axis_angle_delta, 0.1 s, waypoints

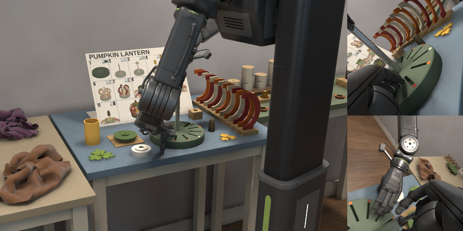R 406 -4 979, -2 0 -100, -17 99 0, 7, tips 3 25 105, 22 53 106, 5 37 61, -8 35 53, -19 34 47. L 349 92 825, 15 -26 -95, -48 83 -30, 81, tips 13 11 103, 18 -90 104, 4 -90 105, -11 -90 102, -24 -88 86. Base. Camera -771 1034 1472, 71 -61 -35, -65 -76 1

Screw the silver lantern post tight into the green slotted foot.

right position: 0.1 0.0 -0.1; rotation: 0.92 -0.40 -0.02 0.5; gripper: 0.0; thumb: 0.4 1.1 -0.1; index: -0.3 -1.1 -0.2; ring: 0.0 0.0 0.0; little: 0.0 0.0 -0.1
left position: -0.1 0.0 -0.9; rotation: 0.85 0.50 0.16 2.5; gripper: 7.3; thumb: 0.0 -0.1 0.0; index: 0.0 0.0 0.0; middle: 0.0 1.5 0.2
base: 0.0 0.0 0.0
